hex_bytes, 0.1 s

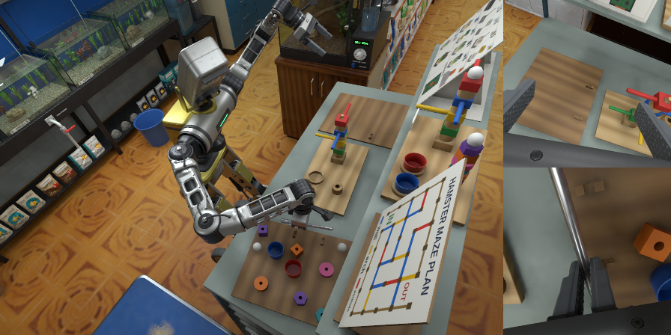R 30 941 532, -2 100 5, -33 4 -94, 9. L 185 602 1093, 72 64 -27, -35 0 -94, 110. Base. Camera 1010, -12 75 65, 99 16 0

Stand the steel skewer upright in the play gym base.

81E7897C48498C778FFFF800800800800800800001800800800
